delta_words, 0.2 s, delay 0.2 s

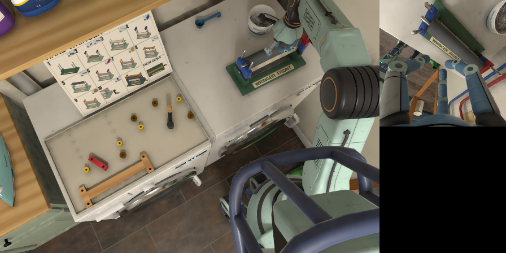R 310 886 557, -1 100 1, 81 0 59, 27, tips 0 -37 147, 12 7 147, -12 7 147. Base. Camera 1125, 0 96 29, 100 0 0

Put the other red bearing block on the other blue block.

R left 87 near 53 ccw 4 open 1t500499499i500500500m500500500 B500500500
